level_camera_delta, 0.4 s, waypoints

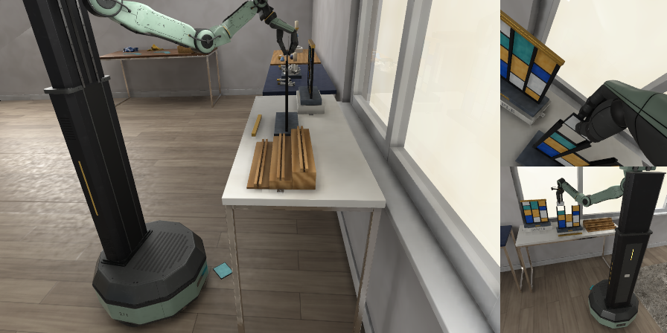R 175 218 1649, 5 100 -1, 100 -5 -8, 1, tips 20 46 149, 28 65 150, 5 66 149, -16 65 145. Base. Camera 1381, -2 46 89, 100 5 0

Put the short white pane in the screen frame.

R499529500499499500499t500518493i499487495m500497498r499498499 B500500500
